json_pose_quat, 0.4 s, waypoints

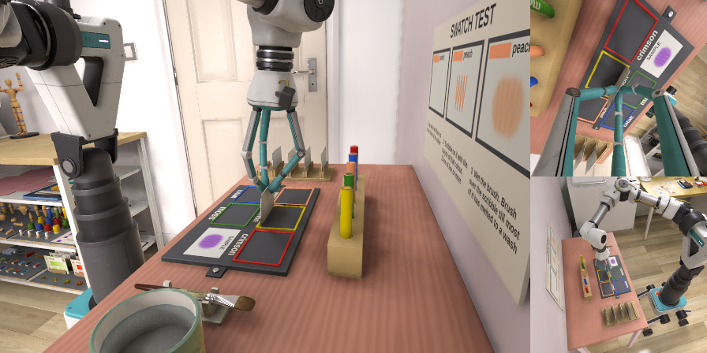R 547 -120 829, -14 0 -99, -99 -3 14, 1, tips 0 -9 198, 5 3 198, -5 3 198. Camera 731 -633 1024, -33 89 -31, 95 32 -7
{"arm": {"position": [0.547, -0.120, 0.829], "rotation": [0.047, 0.715, -0.696, -0.050], "gripper": 0.001, "thumb": [0.000, -0.009, 0.198], "index": [0.005, 0.003, 0.198], "middle": [-0.005, 0.003, 0.198]}}

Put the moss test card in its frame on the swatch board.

{"arm": {"position": [0.573, -0.119, 0.785], "rotation": [0.018, 0.716, -0.697, -0.018], "gripper": 0.066, "thumb": [0.000, -0.039, 0.200], "index": [0.034, 0.020, 0.199], "middle": [-0.034, 0.020, 0.199]}}
